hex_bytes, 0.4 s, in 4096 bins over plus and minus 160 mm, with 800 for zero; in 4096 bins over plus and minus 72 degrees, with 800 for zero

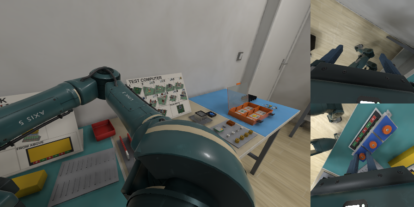R -295 338 97, 0 100 0, -99 0 15, 23. L -233 300 -514, 0 100 0, -70 0 71, 110. Base. Head -74 26. Camera 441, 0 44 90, 100 0 0

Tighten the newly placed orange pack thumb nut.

7FF8017FF7FE7FF257CA8800800800800800800000800800800800800
